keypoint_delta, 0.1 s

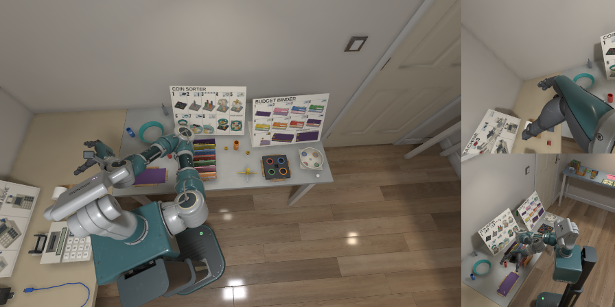R -520 704 338, -92 38 -8, -3 12 99, 96, tips 15 -12 123, 23 106 124, 6 106 125, -10 41 66, -21 39 60. Base. Camera 1151, 1 89 45, 100 -1 0

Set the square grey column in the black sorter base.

R500500500500500500500500500t500500500i500500500m500500500r500500500l501500500 B509513496
